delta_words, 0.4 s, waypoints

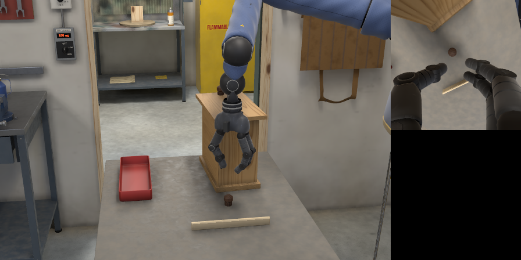R 108 646 1463, 0 100 -1, 89 -1 -45, 34, tips 0 -29 176, 15 28 178, -15 28 178. Base. Camera 797, 0 34 94, 100 1 0

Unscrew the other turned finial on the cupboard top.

R right 7 up 94 away 14 cw 28 tipright 1 open 1t500500500i500500500m500500500 B500500500
